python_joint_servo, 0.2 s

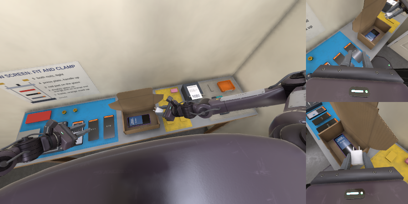R joints 64 60 -122 111 5 -13 -120, 406 -112 126, 42 57 -71, 81 -59 0, 35. L joints 47 100 -99 123 -4 10 -129, 352 285 209, 47 -55 -69, -76 -65 0, 30. Torso joints 925. Base. Head -11 61. Camera 117 -12 795, 47 -10 -88, -20 -98 0
right.servo_j([1.109, 1.039, -2.122, 1.934, 0.089, -0.221, -2.091])
right.gripper.move(0.035)
left.servo_j([0.824, 1.740, -1.730, 2.148, -0.077, 0.172, -2.249])
left.gripper.move(0.030)
torso.move(0.925)
base.move(0.000, 0.000, 0.000)
head.move(-0.199, 1.070)

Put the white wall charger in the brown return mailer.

right.servo_j([1.168, 0.939, -2.140, 1.899, 0.012, -0.162, -2.104])
right.gripper.move(0.031)
head.move(-0.200, 1.069)
